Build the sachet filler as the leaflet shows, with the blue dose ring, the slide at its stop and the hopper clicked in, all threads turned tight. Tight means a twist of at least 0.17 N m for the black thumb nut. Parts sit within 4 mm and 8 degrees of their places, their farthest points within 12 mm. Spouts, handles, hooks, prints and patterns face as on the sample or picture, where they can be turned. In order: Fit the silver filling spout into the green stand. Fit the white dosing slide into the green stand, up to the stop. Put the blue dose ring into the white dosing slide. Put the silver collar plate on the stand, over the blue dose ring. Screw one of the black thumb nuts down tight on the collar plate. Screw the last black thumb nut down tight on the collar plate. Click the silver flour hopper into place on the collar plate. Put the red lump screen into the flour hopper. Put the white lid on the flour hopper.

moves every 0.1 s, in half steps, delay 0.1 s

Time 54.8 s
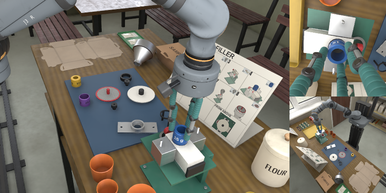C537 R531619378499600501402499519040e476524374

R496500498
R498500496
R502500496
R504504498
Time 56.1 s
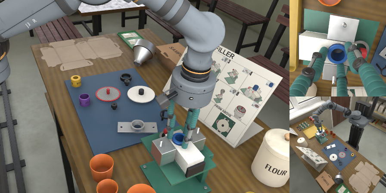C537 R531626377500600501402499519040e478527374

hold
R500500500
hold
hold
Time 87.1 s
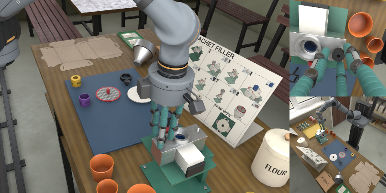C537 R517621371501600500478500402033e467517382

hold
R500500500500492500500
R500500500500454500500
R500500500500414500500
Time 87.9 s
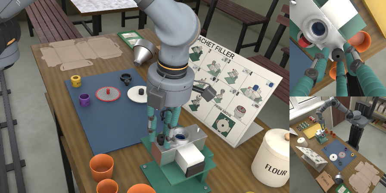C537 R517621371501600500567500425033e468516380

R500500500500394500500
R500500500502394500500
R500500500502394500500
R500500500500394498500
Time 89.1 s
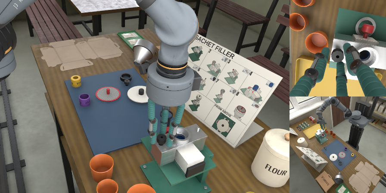C537 R517621371501600500497500600033e468514374

R500500500500394500500
R500500500500394500500
R500500500500394500500
R500500500500392500500
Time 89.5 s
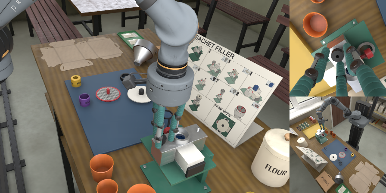C537 R517621371501600500426501567033e468514372

R500500500500392500500
R500500498500394500500
R500500498500394500500
R500500500500400500500
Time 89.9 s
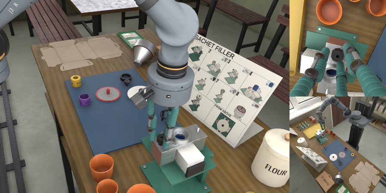C537 R517621371501600500400501492033e468514370

R500500502500438500500
hold
R500500500500498500500
hold
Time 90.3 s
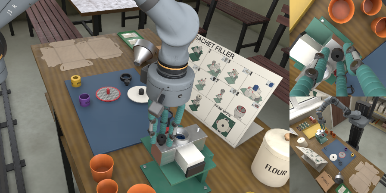C537 R517621371501600500406501465033e468514369

R500500498500500500478
hold
R502500500
hold
hold
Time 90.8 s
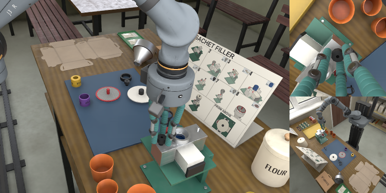C537 R517621371501600501406501465024e468514369

hold
hold
hold
hold
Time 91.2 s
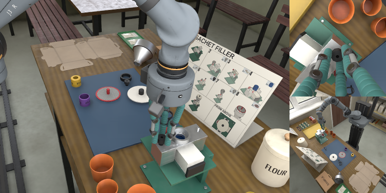C537 R517621371501600501406501465023e468514369

hold
R502500500500508500500
R502500500500546500500
R502500500500586500500
R502500500500604500500
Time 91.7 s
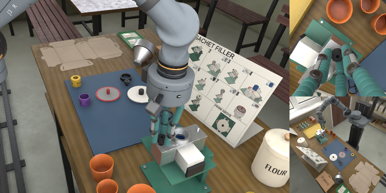C537 R517621371501600500401501488023e468514370

R502500500500606500500
R502500500500606500500
R502500500500606500500
R502500500500608500500e500502500
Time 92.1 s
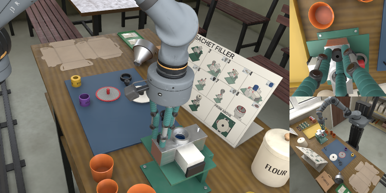C537 R517621371501600500417501555023e468514372

R502500500500608500500
R502500500502606500500
R502500500502606500500
R500500500502608500500
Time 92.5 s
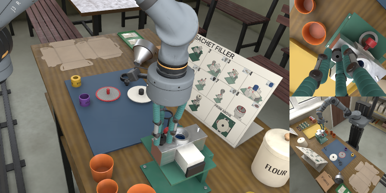C537 R517621371501600500493500600023e468514373

R500500500502608500500
R500500500502606500500
R500500500502606500500
R500500500502608500500
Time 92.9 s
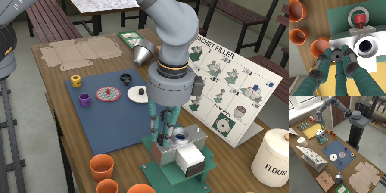C537 R517621371501600500567500574023e468514375

R500500500502608500500
R500500500502606500500
R500500500502606500500
R500500500502608500500
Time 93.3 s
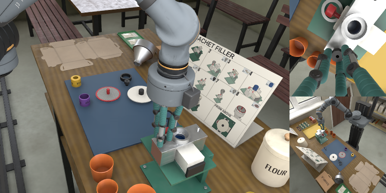C537 R517621371501600500600499502023e468515377

R500500502502608500500
R500500502500606500500
R500500502500606500500
R500500502502606500500
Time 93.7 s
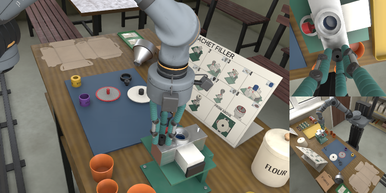C537 R517621371501600500577499436023e468516379

R500500502502606500500
R500500502502608500500
R500502502502600500500
R500502502500564500500
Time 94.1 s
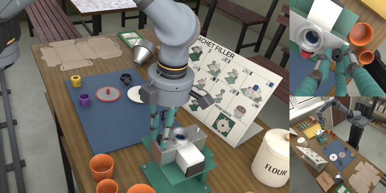C537 R517621370501600500497500400023e467517381

hold
hold
hold
R502500502502504500518
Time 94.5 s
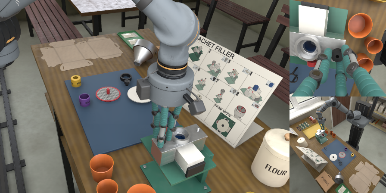C537 R517621371501600500480500402023e467517381

hold
R502498502500502500500
R500492502
R500480500
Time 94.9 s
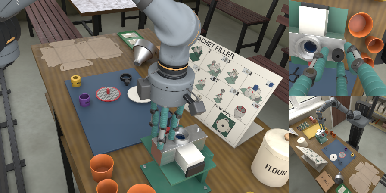C537 R517620371501600500478500402041e467517381

R500466502502496500500
R496462521504474496500
R495466543507448491500
R492478559507432487500
